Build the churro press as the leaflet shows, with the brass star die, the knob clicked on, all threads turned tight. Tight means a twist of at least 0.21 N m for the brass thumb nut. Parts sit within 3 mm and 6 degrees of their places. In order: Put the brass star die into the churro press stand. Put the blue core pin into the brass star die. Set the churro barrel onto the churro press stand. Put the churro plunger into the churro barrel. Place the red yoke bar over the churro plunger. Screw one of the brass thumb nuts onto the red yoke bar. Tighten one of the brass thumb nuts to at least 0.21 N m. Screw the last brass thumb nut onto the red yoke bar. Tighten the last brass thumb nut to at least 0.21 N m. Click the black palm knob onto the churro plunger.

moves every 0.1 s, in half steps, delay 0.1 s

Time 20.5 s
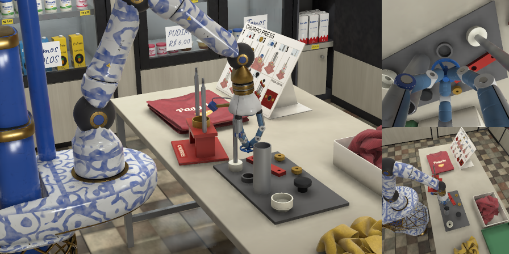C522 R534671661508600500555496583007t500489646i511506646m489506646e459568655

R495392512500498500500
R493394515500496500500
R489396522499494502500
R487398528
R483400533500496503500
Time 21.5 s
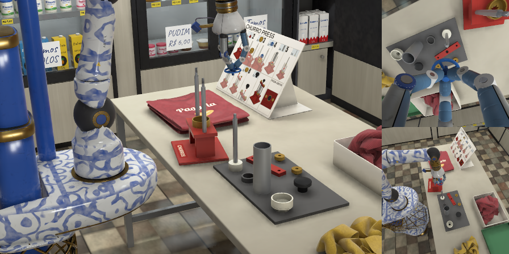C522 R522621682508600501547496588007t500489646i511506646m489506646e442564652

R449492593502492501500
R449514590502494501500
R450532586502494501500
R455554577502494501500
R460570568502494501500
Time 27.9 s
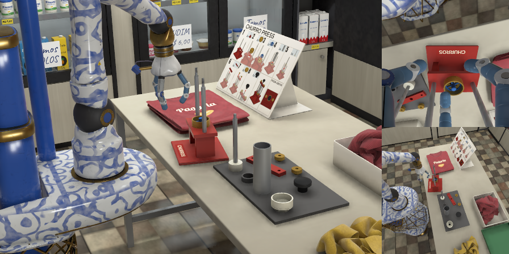C522 R479661703504600502535496594062t500461647i534520646m467519646e429562647

R564498416497500503500
R574500423
R580500426
R581500427497500500500
R581500427
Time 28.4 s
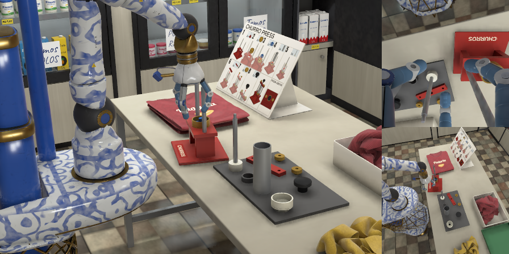C522 R498661683502600502535497594062t500461647i534520646m467519646e433563647

R581500427497500500500
R581500430
R581500430497500500500
R583500428
R583500428
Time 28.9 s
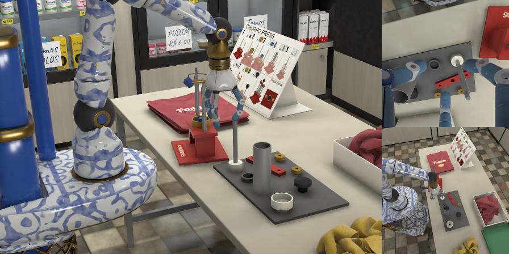C522 R520660663501600502535498594062t500461647i534520646m467519646e446564652

R583500428498502499500
R579502430
R575502435497500500500
R559502448
R541502463
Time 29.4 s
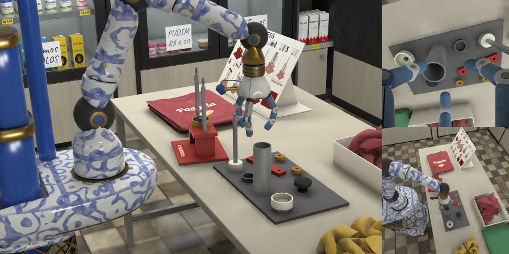C522 R539660646499600501535500594062t500461647i534520646m467519646e464570654

R523500478
hold
hold
hold
R499522502
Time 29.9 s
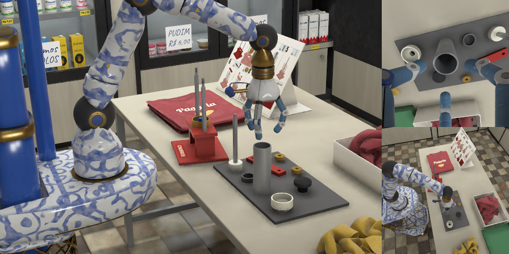C522 R542660643500600500535500594062t500461647i534520646m467519646e467571654

R499544502
R499554502
R498552499
R498544499e518510510
R499532502
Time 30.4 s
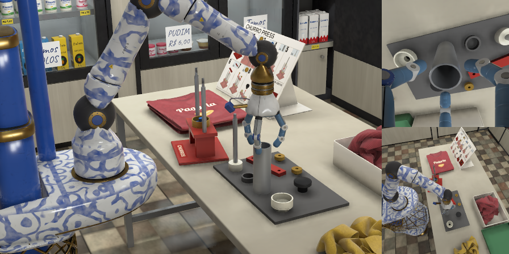C522 R542673643500600500535500594062t500461647i534520646m467519646e471574655

R499516502
hold
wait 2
Rt500503500i498499500m502499500
Rt500505500i496498500m504498500
Rt500505500i496498500
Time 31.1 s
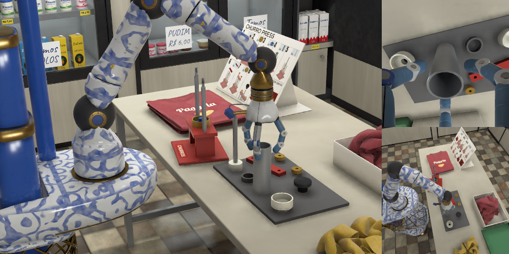C522 R542675643501600500535500594058t500463647i533519646m468518646e472574656

Rt500505500i496498500m504498500
Rt500505500i496498500m504498500
Rt500505500i496498500m504498500
Rt500505500i496498500m504498500
Rt500499500i496498500m499500500
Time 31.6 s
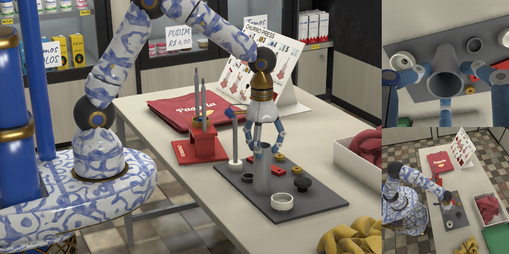C522 R542675643501600500535500594046t500470647i527516647m472516647e472574656

Rt500501500i499500500m501499500
Rt500507497i493496497m509495497
Rt500515495i485491494m517490493
Rt500519493i480488491m522487490
Rt500517494
hold
Rm520488491
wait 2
R499476502
R494454508501500498500
R473440527
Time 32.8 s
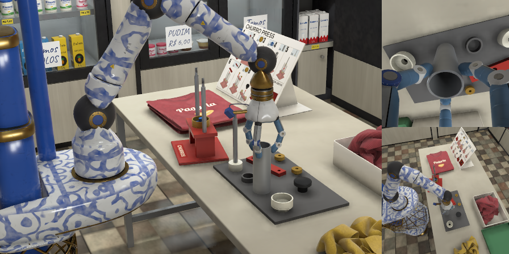C522 R542672644501600500535500594043t500471646i526515646m474515646e469573655

R452436546500500497500
R436446561500500497500
R428460568501500498500
R424468572501500498500
R424468572
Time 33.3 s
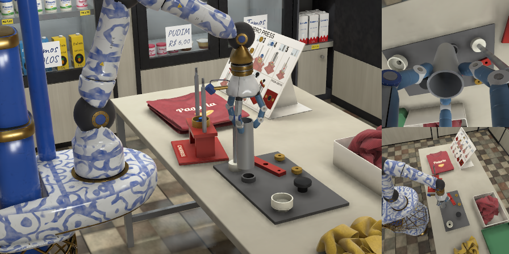C522 R527660659503600501535498594043t500471646i526515646m474515646e448565653

R426468574501500498500
R426468574
R423468574501500498500
R424468572
R423468574501498498500
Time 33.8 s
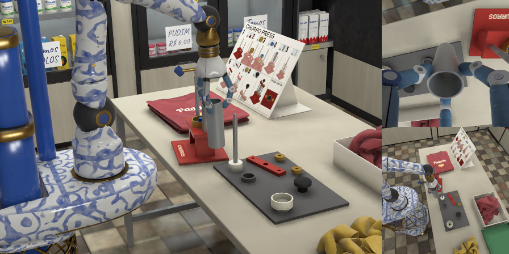C522 R506652678506600501536497593043t500471646i526515646m474516646e432562646

R426470574
R426470577503500500500
R428468578
R432466582501500498500
R446466585501500498500
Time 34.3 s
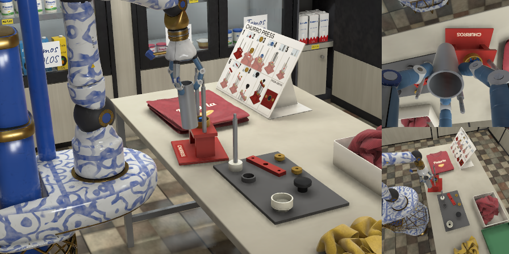C522 R486644699508600501535496594043t500471646i526515646m474515646e426563643

R484470583501500498500
R527478574503500497500
R564496551503500497500
R579512527503498497500
R564524511503500497500
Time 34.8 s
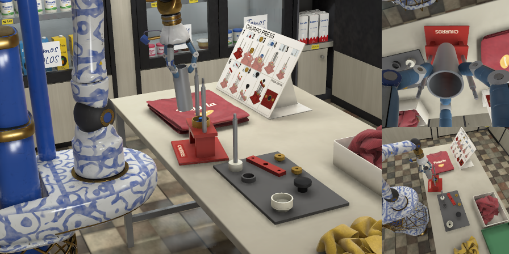C522 R491640717511599501535495594043t500471646i526515646m474516646e436563655

R536528504503500497500
R513518500
hold
hold
R500496500
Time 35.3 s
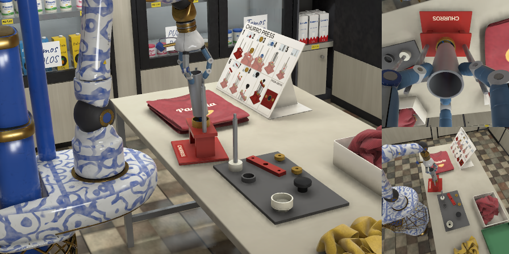C522 R498645718512599502535494594043t500471646i526515646m474516646e439563657

R500498500
R502506501i481488491m519487491
R503516500
R501516498
R497510497
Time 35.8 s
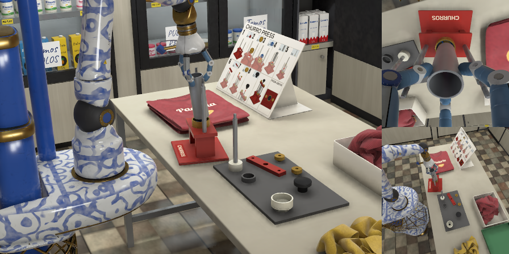C522 R498648718512599502535494594043t500471646i526515646m474515646e440564658

R496504499
R496500499
R496502499
R498504499
hold
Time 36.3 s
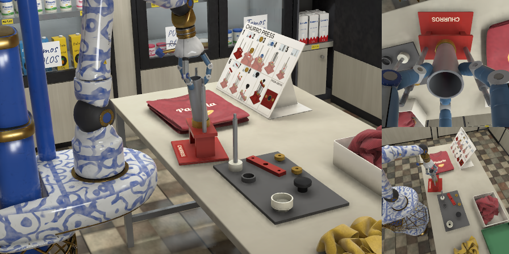C522 R497650718512599502535494594043t500471646i526515646m474515646e440564658

hold
R498498499
hold
R500496500
R509496502498500506500
R516498503497500513500
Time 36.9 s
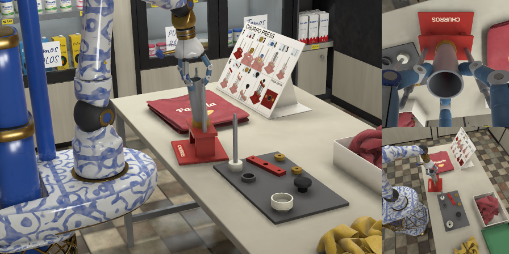C522 R498650717512599502535494594043t500471646i526515646m474515646e441564659

R520500504497500516500
R519498502497500516500
R512504502
R504510501
R498506499500500500500
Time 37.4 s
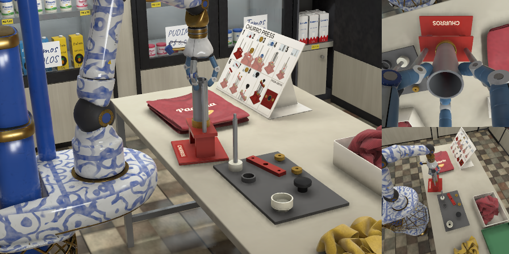C522 R502652718500600500535500594043t500471646i526515646m474515646e447566664

R498500499
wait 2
R500500500t500509497i490494496m510493496
Rt500501500i499500500m501500500
Rt500499500i501500500m499500500
Rt500498500i501500500m499501500
Rt500498500i502501500m499501500
Rt500498500i502501500m498501500
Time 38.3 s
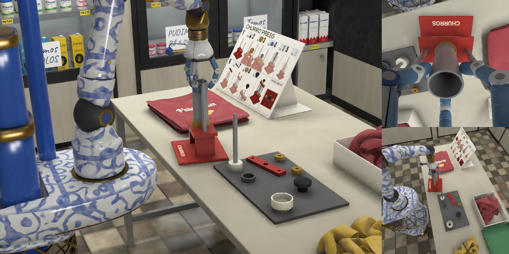C522 R501652718500600500535500594049t500468647i528516646m472517646e447566664

Rt500493500i506504500m494503500
Ri505503500
Rm496502500
hold
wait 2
R500478500t500506500i495497500m505497500
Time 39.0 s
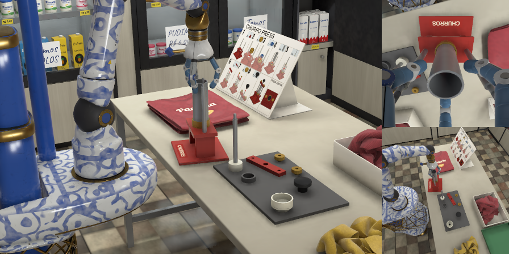C522 R501652718500600500535500594061t500461647i533519646m466520647e447566664

R503452497t500511500i491494500m510494500
R509428486t500512500i490494500m510494500
R519420474t500512500i490494500m510494500
R535438448t500503499i497498499m503498499
R551468423t500508497i490494496m510494496
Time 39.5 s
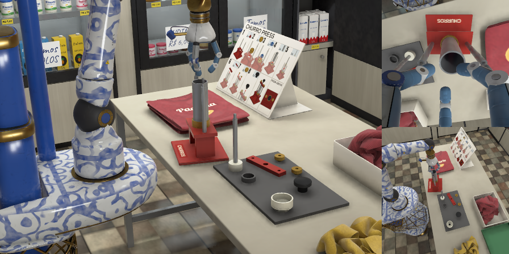C522 R505636712500600500535500594033t500476647i522512646m478513646e445565660

R558494411t500502500i497498500m503498500
R557510409t500504499i496498499m504498499
R557518409t500508497i491495496m509495496
R557526412500500500500t500499500i500500501m500500501
R548544426t500503499i495497498m505497498
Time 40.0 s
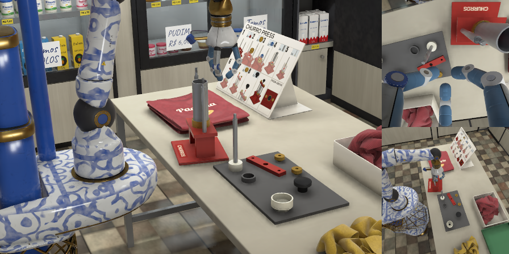C522 R521638688500600501535499594015t500484644i513507643m487508643e448565656

R536560444t500494503i505503503m495503503
R520558467t500497502
R507544485
R501524496
Ri501501501
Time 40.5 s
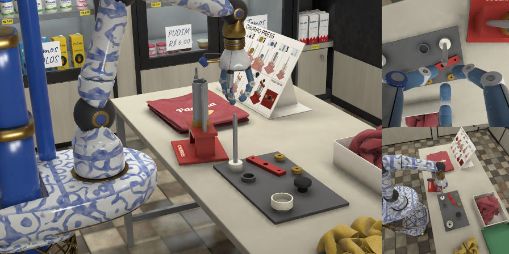C522 R526651679500600501535499594025t500479646i518510646m482510646e452566656

hold
hold
R500518500
R501538498
R501550498
R498554499
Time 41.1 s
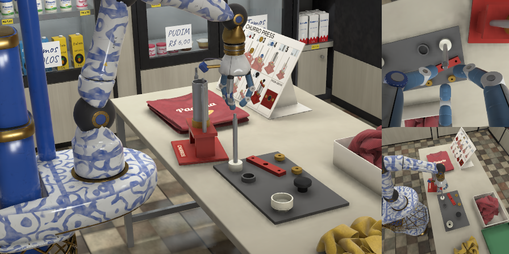C522 R526656679500600501535500594026t500479646i519511647m482510646e454567657

R498552499
R498544499
R500534500
R500524500
R500514500
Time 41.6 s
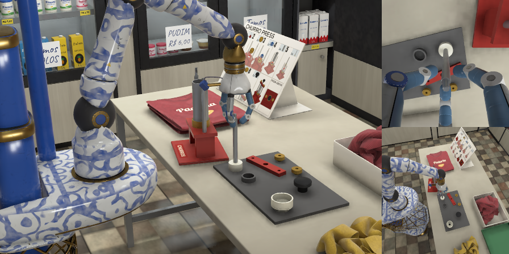C522 R526668679500600501535500594026t500479646i519511647m482510646e458568659

hold
hold
hold
Rt500505500i495497500m503498501
hold
Rt500505500i495497500m504498500
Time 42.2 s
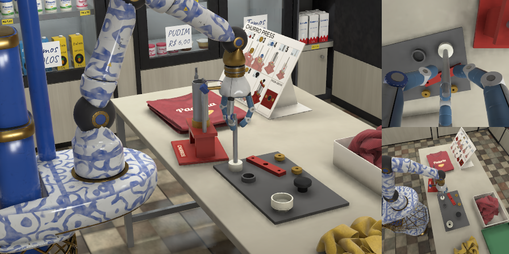C522 R526670679500600501535499594023t500481647i517510647m483510647e458568659

Rt500505500i495497500m505497500
Rt500505500i495497500m505497500
Rt500505500i495497500m505497500
Rt500501500i499499499m505497499
Rt500509495i487492492m513493492
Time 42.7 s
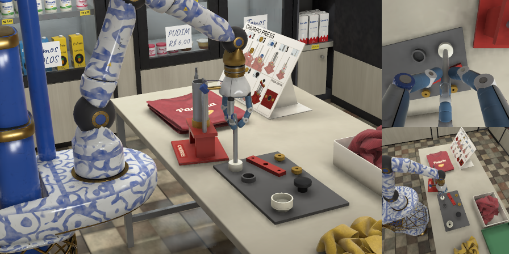C522 R526670679500600501535499594011t500487647i512507648m488507648e458568659

Rt500519488i475485481m524486482
Rt500521487i473485479m525485480
Rt500518489i475487482m523487483
hold
hold
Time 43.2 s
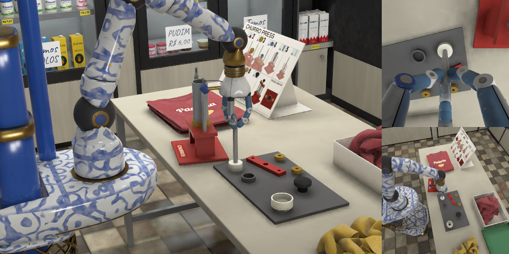C522 R526670679500600501535500594007t500489646i511506646m490506646e458568659

R500476500
R500450500
R499424502
R499404502t500519489i474486481m524486482
R499394504t500521487i471484478m527485479
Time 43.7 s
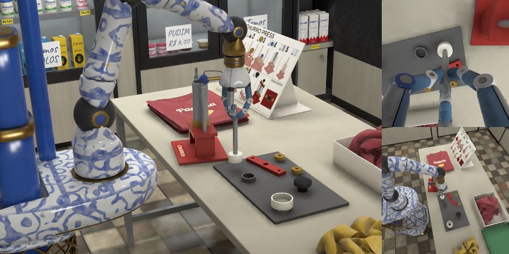C522 R526657679500600501535499594007t500489646i511506646m490506646e453566656

R498392506t500523485i469483474m529483475
R496394507t500524484i468482473m531483474
R495394509
R494394513
R492394519
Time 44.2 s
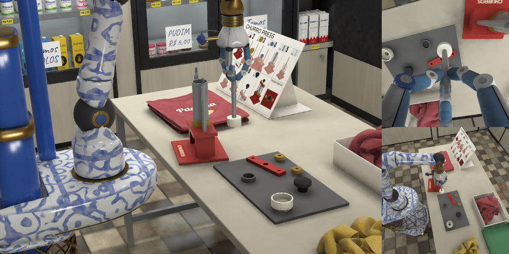C522 R525628681500600501535499594007t500489645i510506646m490506646e448565655

R488396524
R483400530
R477406541
R469418553
R457444571
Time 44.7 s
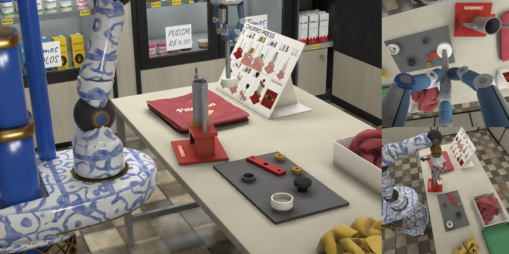C522 R520601689500600501535499594007t500489645i510506646m490506646e451566658

R447472583
R442494589
R446512588
R453536575
R462554559
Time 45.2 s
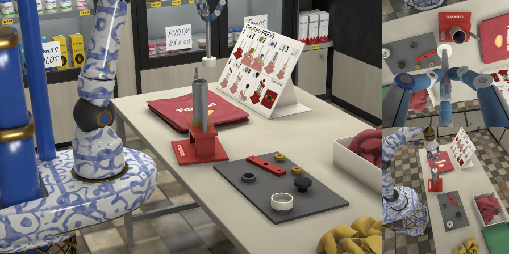C522 R506598712500600500535500594007t500489645i510506646m490506646e449566664

R476554532
R490542512
R499522502
hold
hold
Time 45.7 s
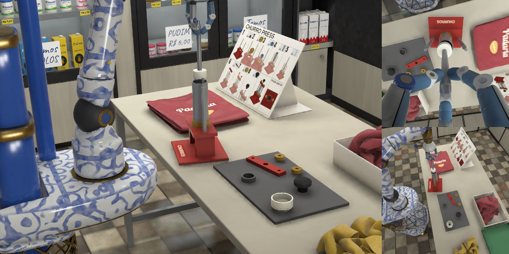C522 R502609718500600500535500594007t500489645i510506646m490506646e446566663

hold
R499506502
R499514504
R499518504
R499516502
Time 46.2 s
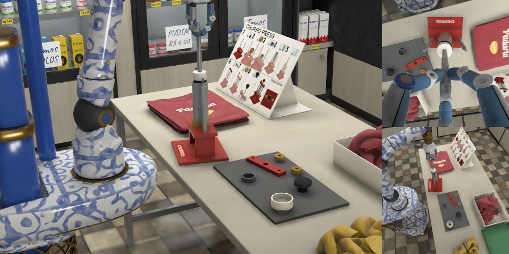C522 R502611719500600500535500594007t500489645i510506646m490506646e446566663

R498510499i467483473
hold
hold
hold
R499512494503500500500
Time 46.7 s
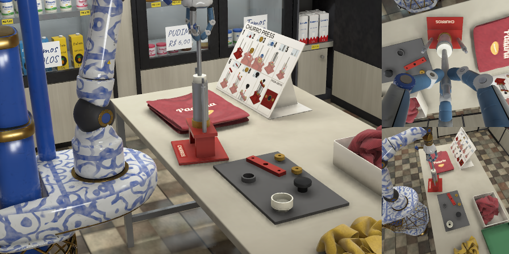C522 R501613719500600500535500594007t500489645i510506646m490506646e446565662

R499530492506500499500
R498544493
R498552499
R500558500
R500560500
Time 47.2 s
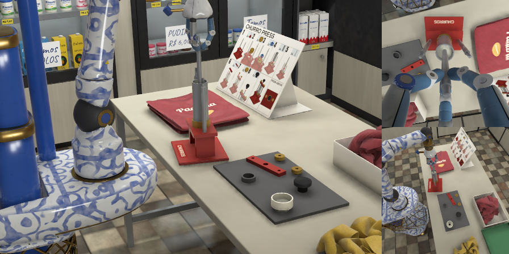C522 R501624718500600503535497594007t500489645i510506646m490506646e444565660

R498560499
R498556499
R500544497
R500534500
R500524500
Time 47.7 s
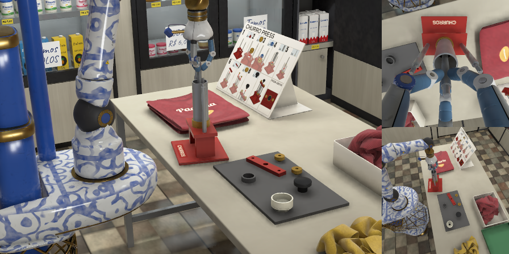C522 R501639718500600503535497594007t500489645i510506646m490506646e444565661

R498518499
hold
R500502500
hold
hold
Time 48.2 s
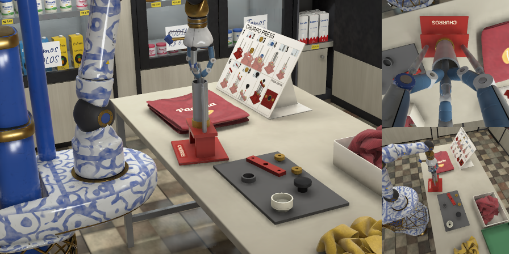C522 R501642718500600503535497594007t500489645i510506646m490506646e445565661

Rt501523485i467482472m531483473
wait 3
R500500500
hold
hold
Rt501512494i481490489m517490489
Rt500501500i499500500m501500500
Rt500499500i501500500m499500500
R500502500t500499500i501501500m499501500
Rt500498499i501501499m499501499
Rt500498499i502501499m499501499
Rt500492500i506504500m494503500
Rt500493501m494503500
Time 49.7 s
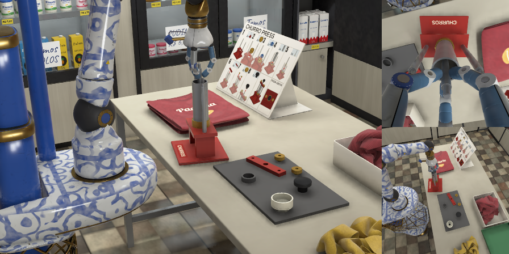C522 R501643718500600503535497594014t500485645i513508646m487508646e445565661

Rt500495501i504502500
Rm498501500
hold
hold
R500478500500502500500t500494500i505503500m495503500
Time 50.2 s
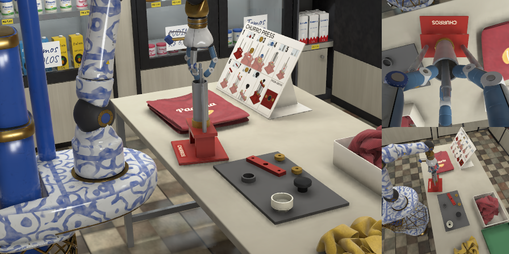C522 R501643718500600503535497594025t500479646i518510646m482510646e445565661

R501452498500508500500t500488500i510506500m490506500
R508428494500514500500t500486500i512507500m488507500
R520424485500520500500
R541470469499522502500
R561526454499522502500
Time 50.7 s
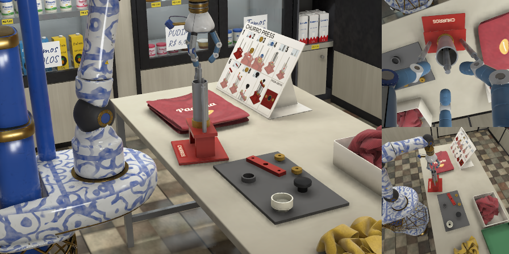C522 R504628716501600503546497589053t500465646i530517646m470517646e445565660

R568562452499520502500
R565572453498518499500e528510516
R562576453498516499500
R558576455498514499500
R559576453498516499500
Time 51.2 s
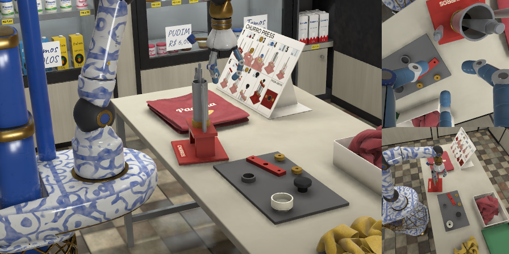C522 R522645703499600502561499580055t500464646i531518646m469518646e454568663

R561576454498516499500
R561578454501516498500
R561576454501516498500
R559576453498514499500
R560578456498514499500
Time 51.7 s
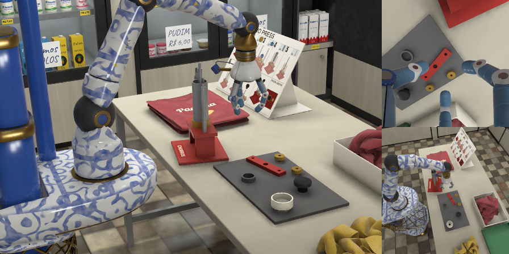C522 R538666690499600501572500570055t500464646i531518646m469518646e469575667

R554578459500514497500
R546576466500514497500
R531564479500512497500
R515548489500510497500
R504524495
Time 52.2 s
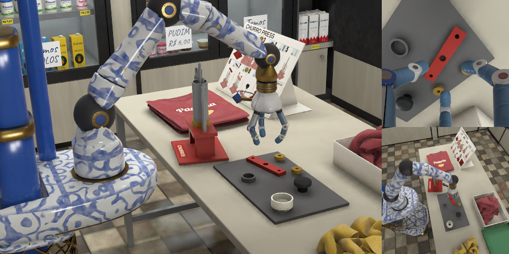C522 R550686682500600501580500560055t500464646i531518646m469518646e481584668

R500508500500502500500
hold
hold
hold
hold
R501522498
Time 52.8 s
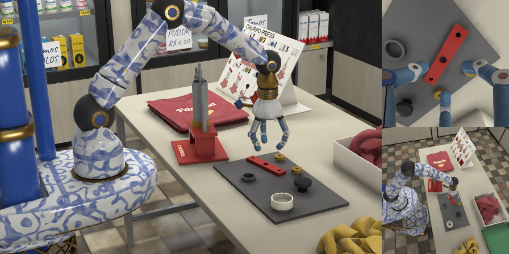C522 R550688681500600501581500559055t500464646i531518646m469518646e482584669

R501544498
R502556501
R500556500
R500546500
R500532500
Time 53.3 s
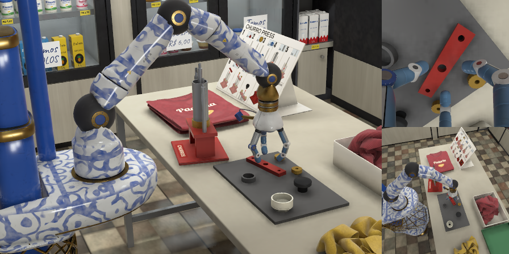C522 R551700681500600500581500559055t500464646i531518646m469518646e487590670

R498516499
hold
hold
hold
Rt500508501i495497501m505497501
hold
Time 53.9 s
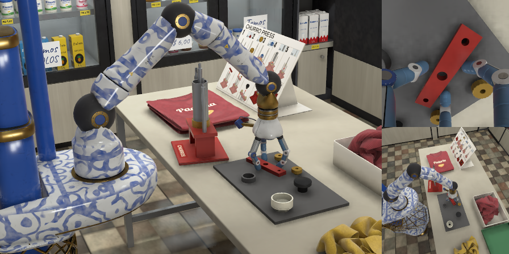C522 R551703681500600501581500559055t500464646i531518646m469518646e488591670

Rt500509500i494497500m505497500
Rt500506499i493496499m507496499
Rt500506499i493496499m507496499
Rt500509498i494495499
Rt500511497i494494499m505495499
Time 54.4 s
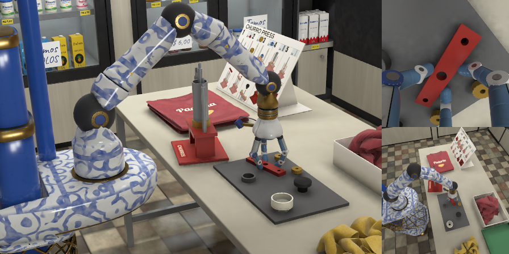C522 R551703681500600501581500559039t500472647i523515647m477515647e488591670

Rt500513496i494493498m505493499
Rt500514495i494491498m504492499
Rt500515494i494489496m505490498
hold
hold
R500478500500502500500
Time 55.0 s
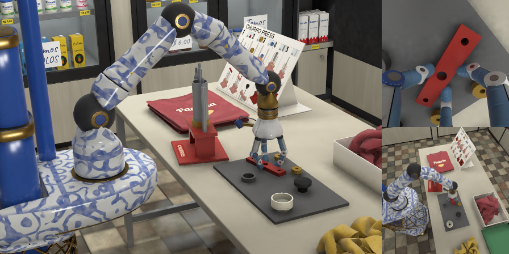C522 R551703681500600500581500559037t500474647i522514647m478515648e488591670

R499452502
R499426502500504500500
R499408502500506500500
R497396503500508500500
R493394505500508500500
